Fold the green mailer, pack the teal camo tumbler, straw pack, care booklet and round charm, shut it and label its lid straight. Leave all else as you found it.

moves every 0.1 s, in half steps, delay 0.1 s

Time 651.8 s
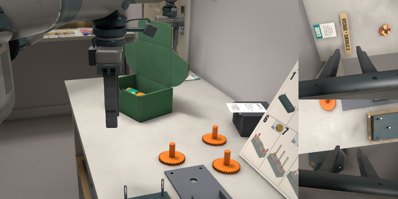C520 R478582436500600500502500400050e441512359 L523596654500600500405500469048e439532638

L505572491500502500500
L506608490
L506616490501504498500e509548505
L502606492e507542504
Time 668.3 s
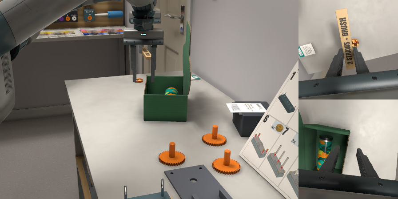C520 R494590537500600500400500499050e466501461 L495589632500600500402500483028e413532652

R461476379500462500500e497466383
R460480376500460500500e494472381
R458480375499460502500e490478379
R458480375499460502500e489486378
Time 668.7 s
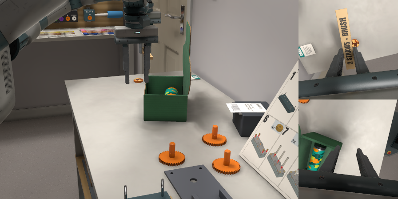C520 R488586516501600500403501475050e465493437 L496589632500600500402500483028e413532652

R458482375499460502500e487492377
R458482375499460502500e482496377
R458482375499462502500
R464484397499468502500
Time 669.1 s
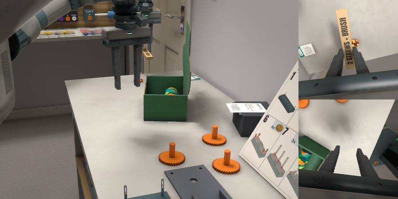C520 R483583498501600501410501457050e462492421 L496589632500600500402500483028e413532652

R478490434
R489494471
hold
hold
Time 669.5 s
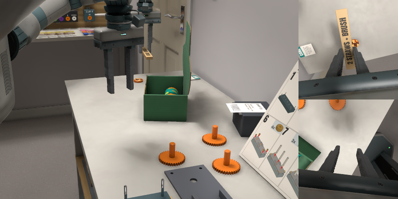C520 R479582488500600501415500447050e460492407 L496589632500600500402500483028e413532652

hold
L504496449500504500500
L512498403500508500500
L517500365500512500500e555470469
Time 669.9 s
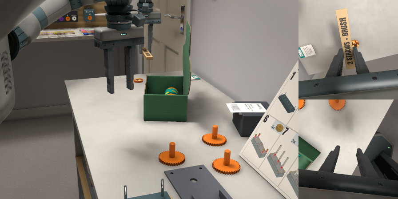C520 R479582488500600500415500447050e460492407 L496589629500600500401500484028e414532652

L520500352500514500500e561462461
L519500350500514500500e567460455
L519498350498512499500e573462449
L519498350498512499500e577464442
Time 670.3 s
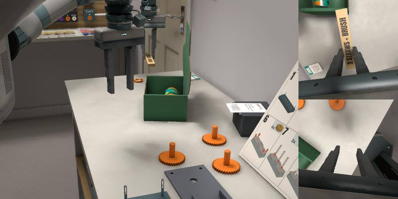C520 R479582488500600500415500447050e460492408 L500590603500600501400500492028e426525644

L519498350498512499500e578462436
L519500350498514499500e582466429
L518502351498512499500e582470425
L516512362498512499500e579480425
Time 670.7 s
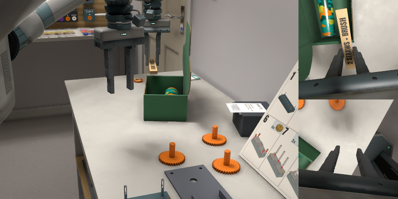C520 R479582488500600500415500447050e460492408 L503590582500600501400500498028e435520636

L515528377498510499500e574492431
L510558409500508500500e562510448
L506586437500506500500e552530465
L502614464e542548483
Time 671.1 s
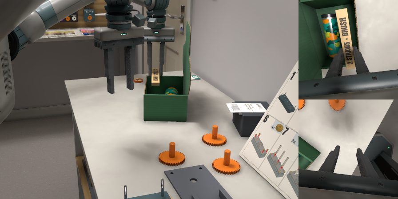C520 R479582488500600500415500447050e460492408 L506598562500600501400500504028e449519624

L500630484498502499500e533560494
L499622495e526558499
L498600499e522550498
L497562498
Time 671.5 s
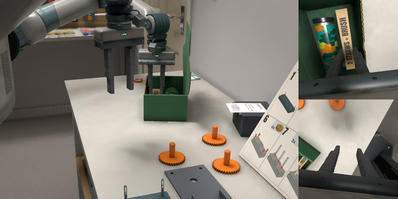C520 R479582488500600500415500447050e460492408 L506616560500600500400500505028e453526623

hold
hold
hold
hold
R497498457500486500500 L498498499500500500506
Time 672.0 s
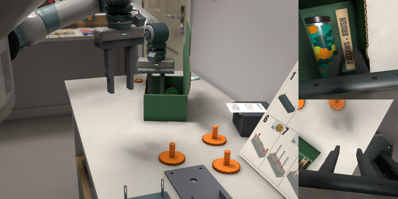C520 R479582488500600500415500447050e460492408 L506622560500600500400500505028e454529623

R497498416500472500500e485522420 L498490499
R498498382500462500500e475532387 L499452497
R498500370500458500500e468536378 L500404496
R496498369500458500500e463542380 L499368497
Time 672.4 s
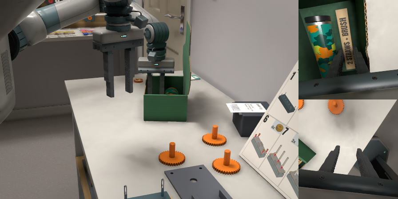C520 R479582478500600500422500437050e458494397 L506621560500600500400500505028e454529623

R495498371498458499500e457546381 L498360503500500500540
R495498371498458499500e452550385 L500380525500496500540
R497500372498458499500e448552390 L503408555500490500540
R497500372500458500500e443554394 L509448593500480500531
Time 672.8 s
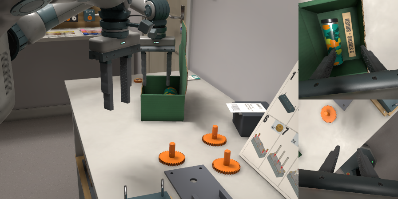C520 R479582454501600500442501419050e448504373 L506598562501600500400501504087e448519625

R498500379499460502500e443552406 L514478621499476502500
R497498413497472501500 L516498638501472503500
R497498452497484501500 L516504645502472501500
L516506645502470501500e456526544
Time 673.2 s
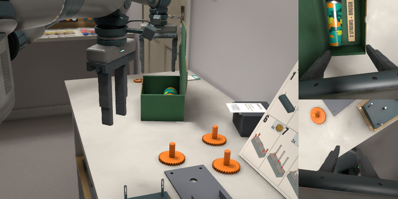C520 R479582437500600501458501409050e441510361 L508593578500600499400500493105e442520631

L517506648501470498500e459522539
L516504645501470498500e465520533
L516504645503470499500e473524528
L516504645503470499500e478522522
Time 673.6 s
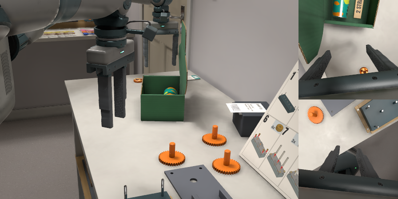C520 R479582435500600500460500408050e440510360 L512595604500600499403500474105e433526640

L516506645502470501500e484520516
L516504645501472498500e490520513
L516504645501472498500e501518507
L516504645503470499500e510514499
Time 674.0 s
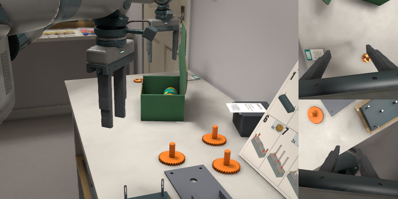C520 R479582435500600500460500408050e440510360 L514595625500600499408499460105e431528642

L514504637503472499500
L512500596503480499500
L505498551
L503496515
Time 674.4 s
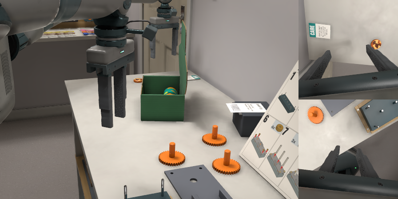C520 R479582435500600500460500408050e440510360 L517597648500600499416499446105e431531643

L499496502
hold
hold
B499503497
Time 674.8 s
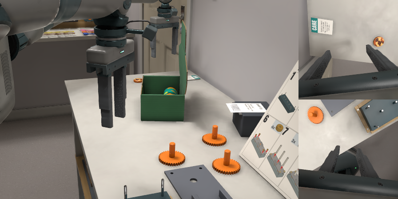C520 R479582435500600500460500408050e440510360 L517597650500600500416500445105e432531642

B494513488
B489527474
B483540462
B480550453
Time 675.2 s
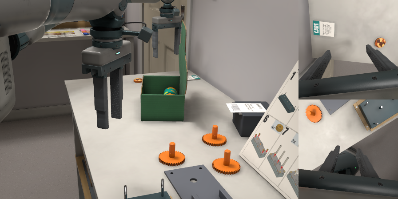C520 R475582435500600500457500410050e433510362 L521596648500600501414500448105e435531645

B478556448
B478558446
B479554449
B482546456
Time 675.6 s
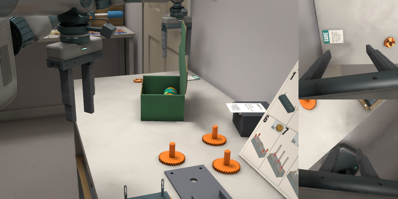C520 R457581443500600500445500417050e405510375 L533596647500600500408500461105e447531655

B486535466
B491522478
hold
hold
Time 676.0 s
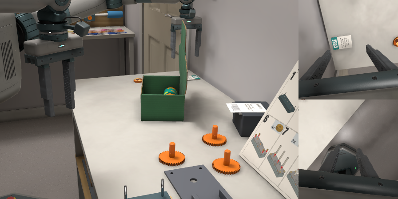C520 R445581449500600500436500423050e387511387 L542597644500600500404500471105e458531660

hold
hold
hold
hold
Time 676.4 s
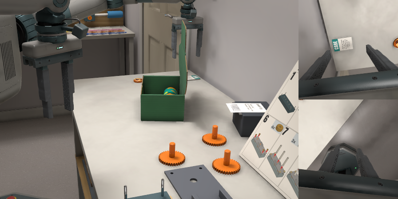C520 R445582448500600500436500423050e386510387 L542596643500600500404500471105e458531660

hold
hold
L512532502
L526570508
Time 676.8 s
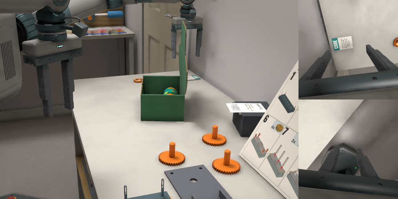C520 R445582449500600500436500423050e386510387 L542597644500600500404500471105e458531660

L533604512500498500500
L531614511e535550474
L519606506e527546481
L508590502e519538488
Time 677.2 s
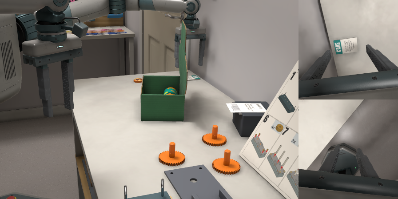C520 R445582449500600500436500423050e386510387 L547613645500600500405500470105e463539657

L500558500
hold
L498508499
L498500499500500500477
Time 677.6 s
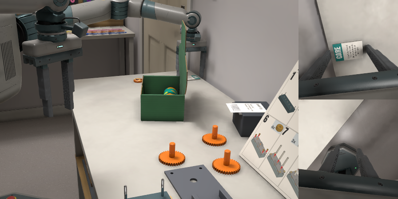C520 R445582449500600500436500423050e386510387 L548623646500600500405500470105e464542657

hold
hold
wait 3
L496490500
L496458500
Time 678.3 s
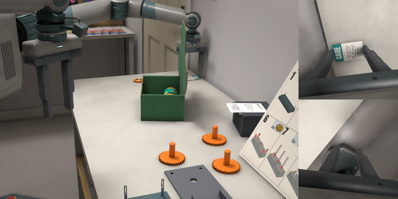C520 R445582449500600500436500423050e386510387 L548623646500600500405500470085e464542657

L498426499
L498428499
L498454499
L496482500
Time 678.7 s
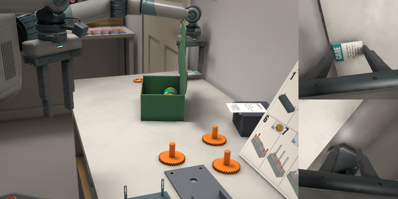C520 R445582449500600500436500423050e386510387 L548615646500600500405500470085e463539657

hold
hold
hold
hold
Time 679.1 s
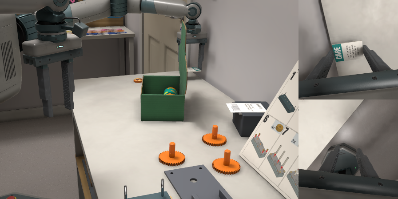C520 R445582449500600500436500423050e386510387 L548613646500600500405500470085e463539657

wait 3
L498450499
L497406498500498500500e499460486
L485378494501494498500e490444494
L468384487500490500500
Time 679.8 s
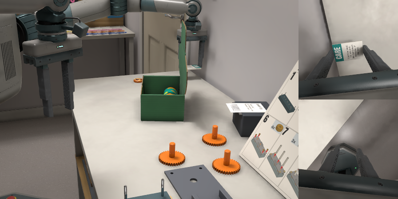C520 R445582449500600500436500423050e386510387 L548607646500600500405500470085e463536657

L440412475502482501500
L414442465499474502500
L390470456500466500500
L373486448499462502500e427502571
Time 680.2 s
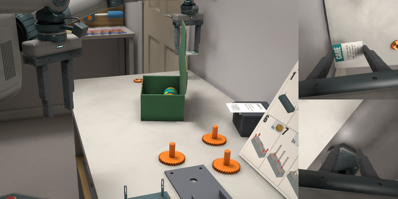C520 R445582448500600500436500423050e386510387 L541592643501600501408501462085e457529661

L366494444499460502500e427508567
L363496441498458503500
L372498434498458503500
L386500426498458503500
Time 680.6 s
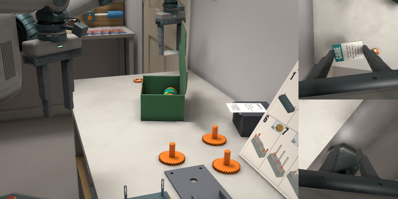C520 R445582449500600500436500423050e386510387 L518590633501600501420501440085e442531675

L412500408499458502500
L435500392499458502500e516474479
L461498374499458502500e540454454
L478498361499458502500e556440433
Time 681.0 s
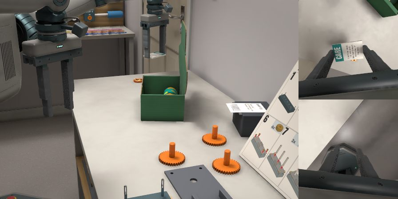C520 R445582449500600500436500423050e386510387 L505590621501600501434501425085e440531676

L491498354499458502500
L495498352499458502500
L496498353497458501500
L496498353498458499500e566448397
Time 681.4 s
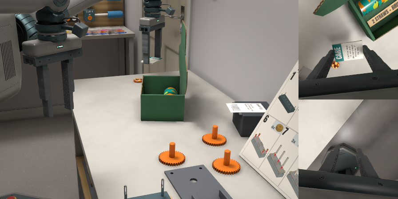C520 R445582448500600500436500423050e387510387 L503590598500600501454501411085e450521664

L495498352498458499500e562448391
L495500355498458499500e559452384
L496508362498460499500e555464387
L497520376498464499500e549476394
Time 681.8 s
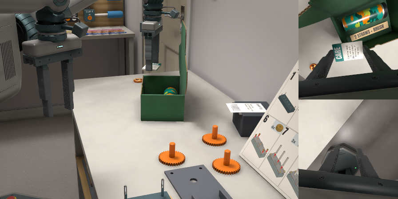C520 R445582448500600500436500423050e386510387 L503590574500600501476501403085e460512647

L496544401498472499500e545496413
L497572429498478499500e542518434
L498602460e540538458
L498622483498492499500e540564479
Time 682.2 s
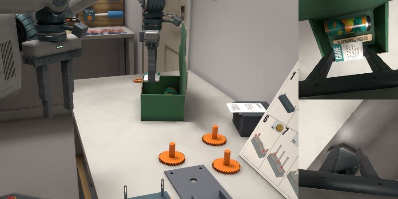C520 R445582448500600500436500423050e386510387 L502596557500600501494501400085e468510632

L499616495e537578496
L497596501
L499560502
hold
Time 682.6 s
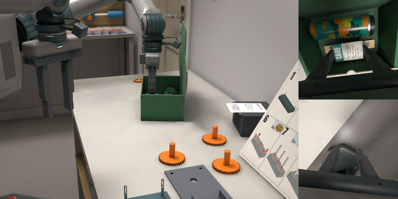C520 R445582448500600500436500423050e386510387 L502616554500600501497501400085e474522630

hold
hold
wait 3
L499498502
hold
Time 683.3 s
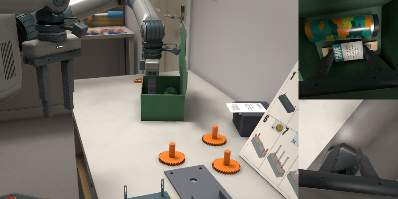C520 R445582448500600500436500423050e386510387 L502619554500600500497500400085e475523630

hold
L499498502500500500510
hold
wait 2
L499474502
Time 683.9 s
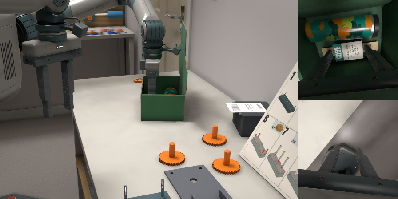C520 R445582448500600500436500423050e386510387 L503619554500600500497500400095e475523630

L499430502
L500386500e478452506
L498360499e472440505
L496364511500502500500e468444512
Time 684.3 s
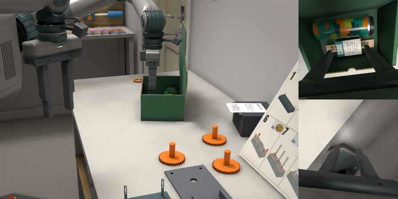C520 R445582448500600500436500423050e386510387 L503608554500600500497500400095e473519631

L491386532500508500500e465458529
L486422566499518502500e463484557
L482458600500528500500e457508588
L476484627500534500500e449530609
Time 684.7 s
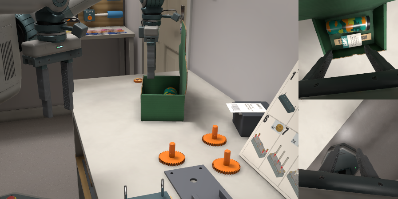C520 R445582448500600500436500423050e386510387 L501589562500600500489500401095e465512640

L473500641500538500500e440540618
L472504645502540501500
L472506645502540501500
L473506644502540501500
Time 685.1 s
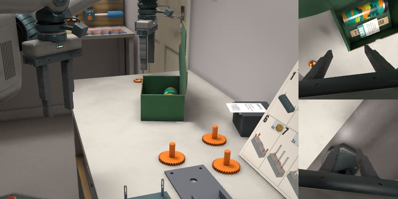C520 R445582448500600500436500423050e386510387 L498590583500600500471500404095e457517655

L473506644502540501500
L471506644502540501500
L471504644502540501500e417570586
L474512639502538501473e417572577
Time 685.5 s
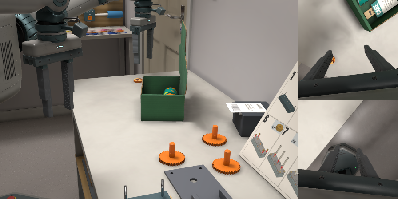C520 R445582449500600500436500423050e386510387 L493591609500600500447500415095e440532676

L476528631502536501500e420574567
L478554619503534499500
L480580604503530499500
L483580578503524499500
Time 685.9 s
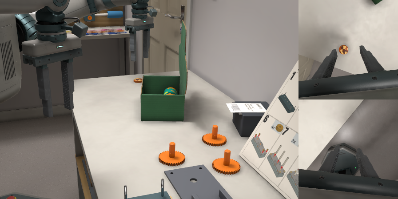C520 R445582449500600500436500423050e386510387 L490596627500600500433500426068e430541685

L489554547
hold
L497504505
hold
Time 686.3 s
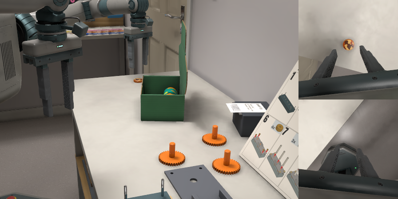C520 R445582449500600500436500423050e386510387 L488605635500600500427500431068e423550689

hold
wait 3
L498496496
hold
hold
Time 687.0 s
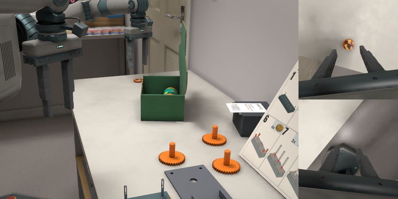C520 R445582449500600500436500423050e387510387 L488605635500600501427501431068e423550689

hold
hold
L498538499
L498578499
L496602500
